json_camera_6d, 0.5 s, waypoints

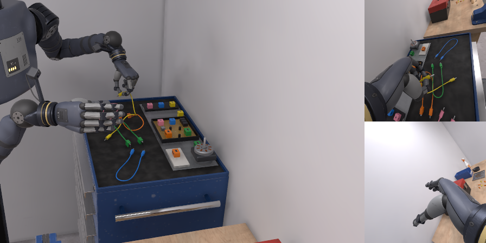R -175 -37 1084, 91 -10 41, 42 16 -89, 96, tips 15 -12 123, 21 106 124, 4 106 125, -13 107 122, -28 104 102. L -233 -101 1697, -18 94 27, -80 -30 52, 0, tips 18 -35 107, 19 -55 109, 6 -45 63, -10 -42 56, -22 -42 51. Base. Camera 841, 6 -89 -45
{"right": {"position": [-0.175, -0.037, 1.084], "rotation": [-0.022, -0.982, -0.185, 0.417, 0.159, -0.895], "gripper": 0.096, "thumb": [0.015, -0.012, 0.123], "index": [0.021, 0.106, 0.124], "middle": [0.004, 0.106, 0.125], "ring": [-0.013, 0.107, 0.122], "little": [-0.028, 0.104, 0.102]}, "left": {"position": [-0.233, -0.101, 1.697], "rotation": [-0.578, 0.123, -0.807, -0.796, -0.303, 0.524], "gripper": 0.000, "thumb": [0.018, -0.035, 0.107], "index": [0.019, -0.055, 0.109], "middle": [0.006, -0.045, 0.063], "ring": [-0.010, -0.042, 0.056], "little": [-0.022, -0.042, 0.051]}, "base": [0.000, 0.000, 0.000]}

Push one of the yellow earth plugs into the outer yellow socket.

{"right": {"position": [-0.175, -0.037, 1.084], "rotation": [-0.022, -0.982, -0.185, 0.417, 0.159, -0.895], "gripper": 0.096, "thumb": [0.015, -0.012, 0.123], "index": [0.021, 0.106, 0.124], "middle": [0.004, 0.106, 0.125], "ring": [-0.013, 0.107, 0.122], "little": [-0.028, 0.104, 0.102]}, "left": {"position": [-0.208, -0.188, 1.735], "rotation": [-0.613, 0.309, -0.727, -0.788, -0.296, 0.540], "gripper": 0.000, "thumb": [0.021, -0.058, 0.091], "index": [0.024, -0.033, 0.092], "middle": [0.006, -0.045, 0.063], "ring": [-0.010, -0.042, 0.056], "little": [-0.021, -0.041, 0.051]}, "base": [0.000, 0.000, 0.000]}
